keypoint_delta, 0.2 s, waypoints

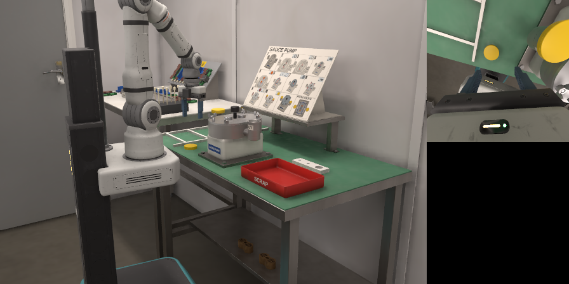R -95 376 1769, -1 100 -4, 82 -1 -58, 71. Base. Camera 529, 0 27 96, 100 2 0

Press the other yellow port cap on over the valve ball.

R491558517483498464504500504 B500500500
